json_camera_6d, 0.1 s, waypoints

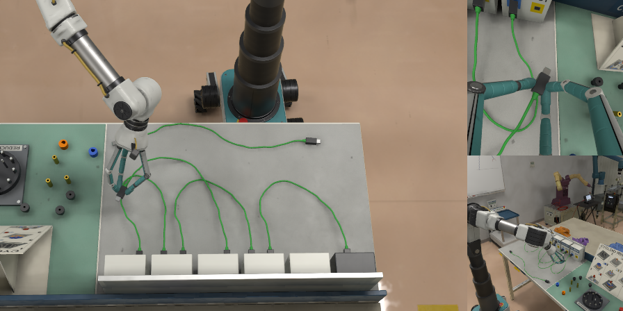R -304 87 1763, -28 81 52, -91 -40 13, 7, tips 0 -22 198, 4 2 200, -2 2 199. Base. Camera 1753, 4 -41 -91
{"arm": {"position": [-0.304, 0.087, 1.763], "rotation": [-0.315, 0.438, -0.842, -0.907, -0.400, 0.131], "gripper": 0.007, "thumb": [0.000, -0.022, 0.198], "index": [0.004, 0.002, 0.200], "middle": [-0.002, 0.002, 0.199]}, "base": [0.000, 0.000, 0.000]}

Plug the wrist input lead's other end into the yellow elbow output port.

{"arm": {"position": [-0.312, 0.205, 1.745], "rotation": [-0.018, 0.495, -0.869, -0.993, -0.113, -0.044], "gripper": 0.064, "thumb": [0.000, 0.016, 0.182], "index": [-0.044, -0.026, 0.165], "middle": [0.043, -0.025, 0.166]}, "base": [0.000, 0.001, 0.000]}
